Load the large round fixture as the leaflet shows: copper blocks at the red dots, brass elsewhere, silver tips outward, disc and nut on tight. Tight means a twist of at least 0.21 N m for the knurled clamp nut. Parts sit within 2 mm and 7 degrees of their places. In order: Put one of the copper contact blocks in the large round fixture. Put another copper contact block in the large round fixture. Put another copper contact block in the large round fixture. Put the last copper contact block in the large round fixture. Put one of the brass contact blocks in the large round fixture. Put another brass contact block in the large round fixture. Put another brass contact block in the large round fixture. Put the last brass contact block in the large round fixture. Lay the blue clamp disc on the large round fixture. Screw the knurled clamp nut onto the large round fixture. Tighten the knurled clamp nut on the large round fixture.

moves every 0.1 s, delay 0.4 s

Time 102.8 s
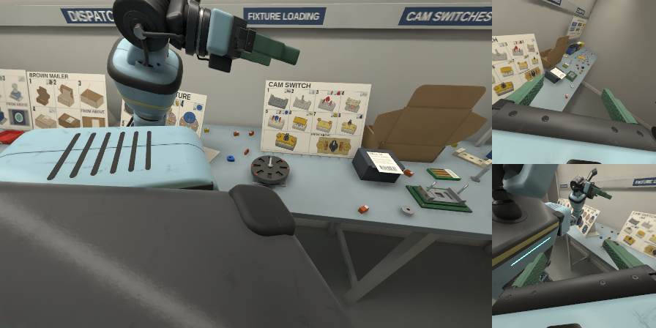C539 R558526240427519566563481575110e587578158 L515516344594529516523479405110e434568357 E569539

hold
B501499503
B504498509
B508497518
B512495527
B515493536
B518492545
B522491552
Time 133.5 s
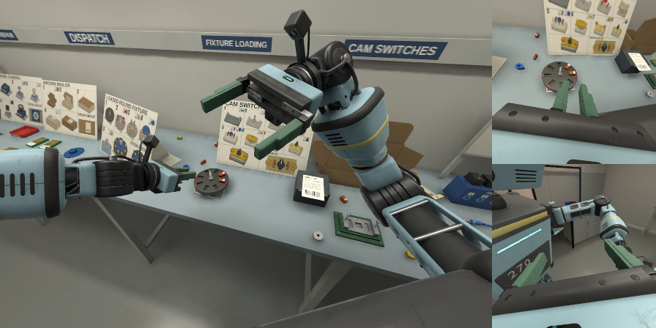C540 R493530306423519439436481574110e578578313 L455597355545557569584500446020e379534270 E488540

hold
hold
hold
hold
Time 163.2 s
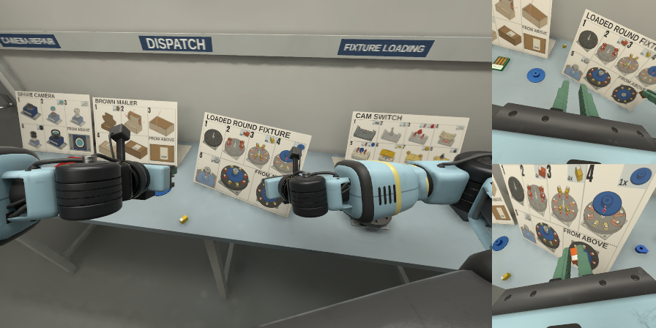C540 R521601354482557580598500521013e606559308 L448580339507557582600500491020e375533261 E488540

B516523422
B516524420
B516524419
B517524419
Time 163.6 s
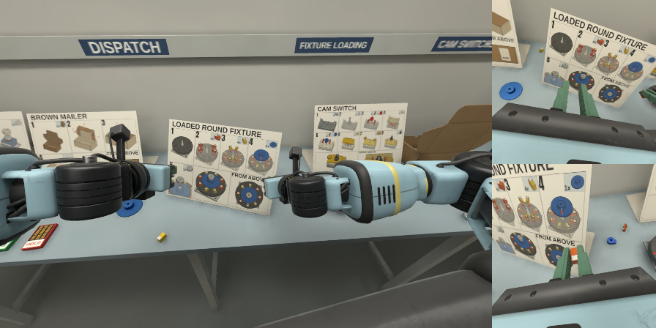C540 R521601354483557581598500521013e605559308 L448580340507557582600500492020e375533260 E488540

B517524421
B516524423
B515523425
B514521428
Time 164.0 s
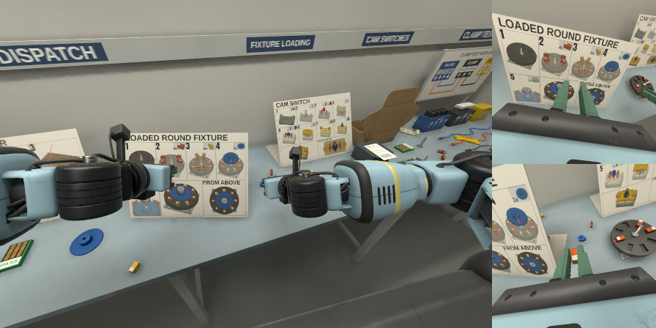C540 R521601354483557581598500521013e605559309 L448580340507557582600500491020e375533260 E488540

B513520433
B512519439
B511517444
B510515450
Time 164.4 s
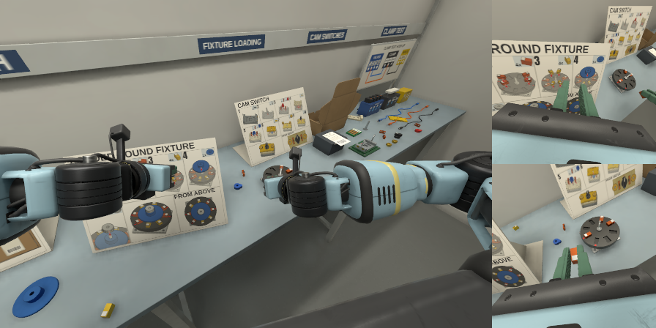C540 R521601354483557581598500521013e605559308 L448580339507557582600500491020e375533260 E488540

B508513458
B506510466
B505508473
B504506481
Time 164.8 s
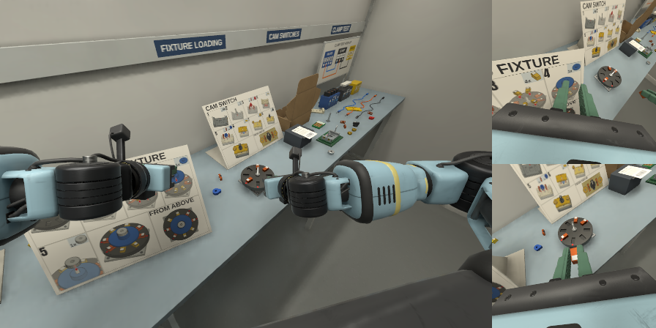C540 R521601354483557580598500521013e606559307 L448580339507557582600500492020e375533261 E488540

B502503490
hold
hold
R493506508502500500500
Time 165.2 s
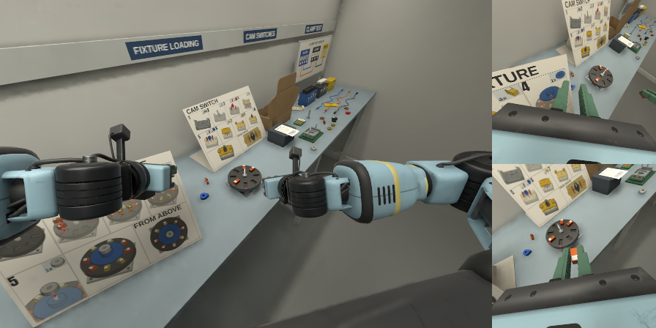C540 R521601354483557580598500521013e606559306 L448580339507557582600500492020e375533263 E488540

R484513518503500501500
R479519525502501501500
R477521528500502500500
R475522527498503499500
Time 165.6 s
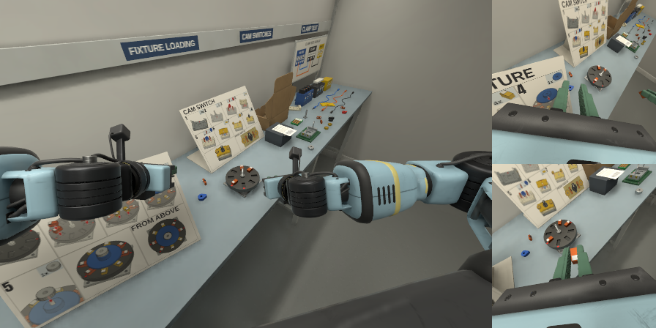C540 R520601355483556581598500521013e606559306 L448579340507557582600500491020e375533264 E488540

R475522526497504499500
R473523523498505500500
R472523519500506500500
R476519515502505500500
